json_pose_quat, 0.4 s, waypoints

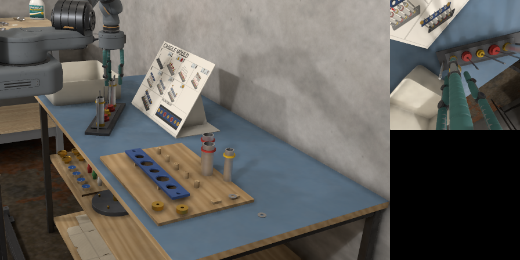R 486 419 126, 1 0 -100, -4 -100 0, 49. Base. Camera -215 -1425 693, 48 80 -37, 87 -50 5
{"arm": {"position": [0.486, 0.419, 0.126], "rotation": [0.000, 1.000, -0.020, 0.004], "gripper": 0.049}, "base": [0.000, 0.000, 0.000]}

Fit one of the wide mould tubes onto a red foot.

{"arm": {"position": [0.487, 0.415, 0.171], "rotation": [0.000, 1.000, -0.020, 0.003]}}
